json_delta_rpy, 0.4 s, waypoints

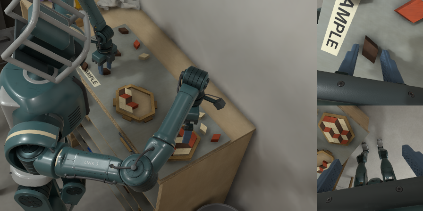R 476 -69 396, 0 0 -100, 0 -100 0, 110. L 168 475 40, 0 1 -100, 62 79 1, 40. Base. Camera 319 -927 1527, 5 63 -77, 100 3 8

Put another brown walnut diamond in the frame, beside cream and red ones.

{"left": {"position": {"x": 0.0, "y": -0.1, "z": 0.4}, "rotation": {"roll": 0.0, "pitch": 0.0, "yaw": -0.1}, "grip": 0.19}, "base": {"forward": -0.1, "left": -0.1, "turn_left": 0.0}}
